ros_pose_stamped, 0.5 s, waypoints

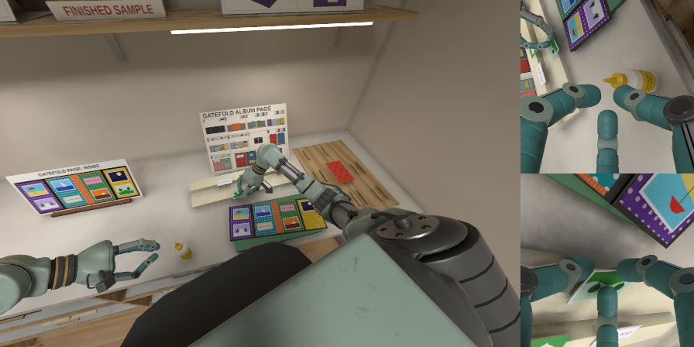R 523 -185 37, 9 46 -88, 17 87 47, 20, tips 0 -21 145, 15 9 144, -14 8 144. L 374 154 178, 10 -74 -67, -90 21 -37, 14, tips 0 15 147, 13 -7 147, -14 -7 147. Base. Head -29 49. Camera 95 -37 685, 58 -32 -75, -48 -88 0
right_pose: {position: {x: 0.5230, y: -0.1850, z: 0.0370}, orientation: {x: 0.092, y: 0.966, z: 0.240, w: 0.023}}
right_gripper: {position: 0.0204}
right_thumb: {thumb_x: 0.0000, thumb_y: -0.0208, thumb_z: 0.1452}
right_index: {index_x: 0.0148, index_y: 0.0088, index_z: 0.1441}
right_middle: {middle_x: -0.0143, middle_y: 0.0084, middle_z: 0.1443}
left_pose: {position: {x: 0.3740, y: 0.1536, z: 0.1778}, orientation: {x: 0.510, y: -0.758, z: 0.365, w: 0.180}}
left_gripper: {position: 0.0140}
left_thumb: {thumb_x: 0.0000, thumb_y: 0.0146, thumb_z: 0.1468}
left_index: {index_x: 0.0132, index_y: -0.0072, index_z: 0.1468}
left_middle: {middle_x: -0.0135, middle_y: -0.0074, middle_z: 0.1465}
base: {forward: 0.0000, left: 0.0000, turn_left: 0.000}
head: {pan: -0.498, tilt: 0.850}

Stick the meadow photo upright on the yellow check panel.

right_pose: {position: {x: 0.5219, y: -0.1867, z: 0.0401}, orientation: {x: 0.092, y: 0.966, z: 0.240, w: 0.023}}
right_gripper: {position: 0.0180}
right_thumb: {thumb_x: 0.0000, thumb_y: -0.0188, thumb_z: 0.1458}
right_index: {index_x: 0.0143, index_y: 0.0082, index_z: 0.1446}
right_middle: {middle_x: -0.0132, middle_y: 0.0078, middle_z: 0.1447}
left_pose: {position: {x: 0.3739, y: 0.1538, z: 0.1779}, orientation: {x: 0.510, y: -0.758, z: 0.365, w: 0.180}}
left_index: {index_x: 0.0135, index_y: -0.0074, index_z: 0.1464}
left_middle: {middle_x: -0.0140, middle_y: -0.0068, middle_z: 0.1463}
